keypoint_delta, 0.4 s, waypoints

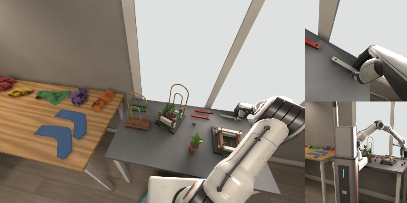R 664 770 594, -1 100 0, 30 0 95, 13, tips 21 50 176, 30 83 179, 5 85 178, -18 78 173, -39 81 155. Base. Camera 792, 0 70 71, 100 0 0

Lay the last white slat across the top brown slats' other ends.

R489456483506499510498499486t502520494i499487495m500494498r500500500l500500500 B500500500
